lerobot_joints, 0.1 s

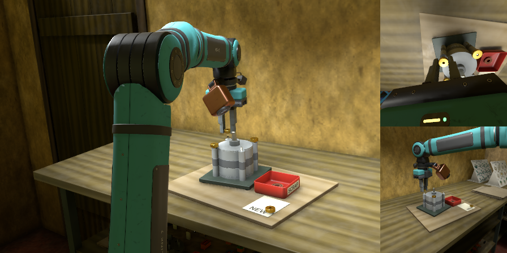R joints -14 13 86 0 81 -172, 763 180 142, 0 0 -100, 11 -99 0, 22. Camera -375 -445 509, 80 54 -26, 54 -84 -7
{"j1.pos": -14.4, "j2.pos": 12.5, "j3.pos": 86.4, "j4.pos": -0.2, "j5.pos": 81.0, "j6.pos": -171.6, "grip.pos": 20}

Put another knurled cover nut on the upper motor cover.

{"j1.pos": -14.4, "j2.pos": 12.6, "j3.pos": 87.2, "j4.pos": -0.2, "j5.pos": 80.2, "j6.pos": -171.6, "grip.pos": 0}
